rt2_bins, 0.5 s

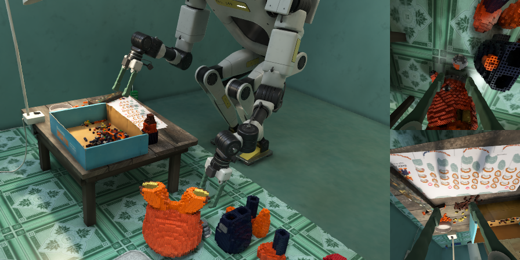R 662 -230 390, 43 0 -91, 0 100 0, 76. L 653 406 167, 14 -13 -98, 2 99 -13, 57. Camera 1496 1226 1017, -61 -67 -43, -77 64 9

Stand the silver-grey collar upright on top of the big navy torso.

0 128 128 128 128 128 128 99 128 127 77 128 128 128 138
